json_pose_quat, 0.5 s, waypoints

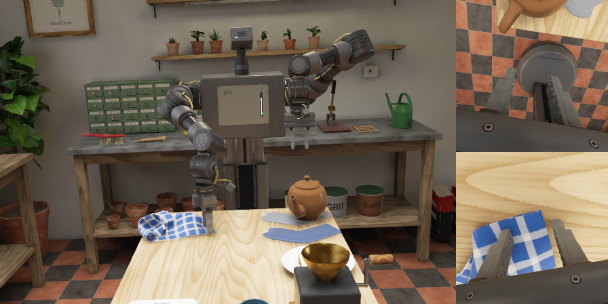R 649 -137 882, -1 0 -100, 96 27 -1, 49. L 427 201 1093, 0 0 -100, -9 -100 0, 39. Camera 2132 -11 1501, -97 -3 -24, -2 100 -5
{"right": {"position": [0.649, -0.137, 0.882], "rotation": [0.003, -0.604, -0.797, 0.002], "gripper": 0.049}, "left": {"position": [0.427, 0.201, 1.093], "rotation": [0.000, 0.999, -0.043, 0.001], "gripper": 0.039}}

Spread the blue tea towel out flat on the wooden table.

{"right": {"position": [0.649, -0.137, 0.870], "rotation": [0.002, -0.606, -0.796, 0.001]}, "left": {"position": [0.427, 0.200, 1.093]}}
